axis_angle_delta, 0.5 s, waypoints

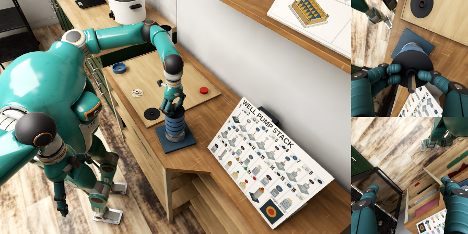R 254 -360 1135, 0 -1 -100, 0 100 -1, 126, tips 0 -75 146, 12 74 147, -12 74 147. L 477 66 992, 0 -5 -100, 58 81 -4, 30, tips 0 24 130, 12 -23 131, -12 -23 131. Base. Camera 558 -613 1730, -7 66 -75, 99 10 -1

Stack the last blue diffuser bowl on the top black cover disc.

left position: 0.1 0.2 2.6; gripper: 3.0; thumb: 0.0 0.0 0.0; index: 0.0 0.0 0.0; middle: 0.0 0.0 0.0
base: 0.0 0.0 0.0
